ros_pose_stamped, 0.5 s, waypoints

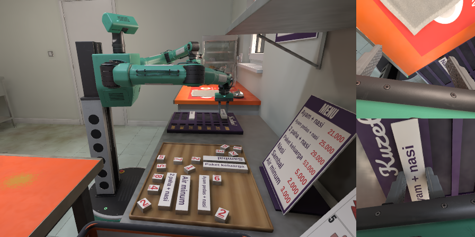R 689 -36 58, 0 0 -100, -99 12 0, 33. L 520 242 254, 0 -1 -100, 56 -83 0, 110. Base. Camera 376 -1247 424, 2 95 -32, 100 -2 -2
right_pose: {position: {x: 0.6886, y: -0.0356, z: 0.0578}, orientation: {x: 0.662, y: -0.749, z: 0.003, w: 0.000}}
right_gripper: {position: 0.0330}
left_pose: {position: {x: 0.5202, y: 0.2420, z: 0.2541}, orientation: {x: 0.956, y: 0.293, z: -0.003, w: 0.002}}
left_gripper: {position: 0.1100}
base: {forward: 0.0000, left: 0.0000, turn_left: 0.000}

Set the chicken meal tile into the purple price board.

right_pose: {position: {x: 0.6884, y: -0.0357, z: 0.0389}, orientation: {x: 0.662, y: -0.749, z: -0.002, w: 0.002}}
right_gripper: {position: 0.0000}
left_pose: {position: {x: 0.5202, y: 0.2419, z: 0.2541}, orientation: {x: 0.956, y: 0.293, z: -0.003, w: 0.002}}
